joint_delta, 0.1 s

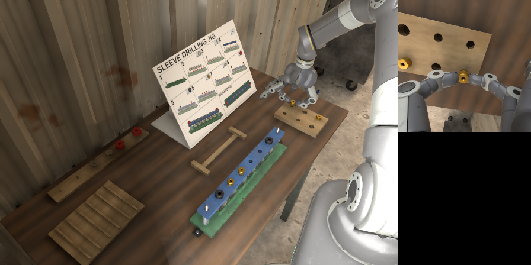R joints 77 53 17 84 -33 53 -64, 324 -574 35, 0 0 -100, 100 -4 0, 16, tips 0 -23 157, 30 114 166, 0 16 159, -30 114 165. Torso joints 815. Base. Camera 217 410 816, 32 -62 -72, -88 -47 2

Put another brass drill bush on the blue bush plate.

R498467503534505499509485t500504499i500492505m500497498r500492505 B500500500
